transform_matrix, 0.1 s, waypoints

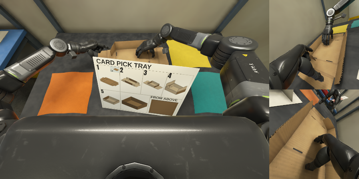R 559 -77 15, 11 1 -99, 1 100 1, 96, tips 16 -8 123, 21 100 126, 4 106 125, -12 107 122, -28 104 102. L 498 204 89, 5 -46 -89, -71 61 -36, 72, tips 16 12 123, 15 -106 123, 6 -44 74, -10 -40 66, -22 -39 60. Base. Head 0 66. Camera 57 2 573, 39 0 -92, 0 -100 0
right matrix: -0.993 0.011 0.115 0.559 0.012 1.000 0.010 -0.077 -0.114 0.012 -0.993 0.015; gripper: 0.096; thumb: 0.016 -0.008 0.123; index: 0.021 0.100 0.126; middle: 0.004 0.106 0.125; ring: -0.012 0.107 0.122; little: -0.028 0.104 0.102
left matrix: -0.706 -0.706 0.052 0.498 -0.645 0.612 -0.458 0.204 0.291 -0.357 -0.887 0.089; gripper: 0.072; thumb: 0.016 0.012 0.123; index: 0.015 -0.106 0.123; middle: 0.006 -0.044 0.074; ring: -0.010 -0.040 0.066; little: -0.022 -0.039 0.060
base: 0.000 0.000 0.000
head: 0.001 1.152

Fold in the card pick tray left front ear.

right matrix: -0.995 0.008 0.102 0.556 0.004 0.999 -0.039 -0.082 -0.102 -0.039 -0.994 0.000; gripper: 0.080; thumb: 0.017 -0.008 0.123; index: 0.023 0.091 0.128; middle: 0.002 0.107 0.126; ring: -0.012 0.106 0.121
left matrix: -0.865 -0.500 -0.027 0.465 -0.418 0.750 -0.512 0.195 0.276 -0.432 -0.859 0.099; gripper: 0.071; thumb: 0.016 0.013 0.123; index: 0.015 -0.105 0.124; little: -0.021 -0.039 0.059
head: 0.005 1.144
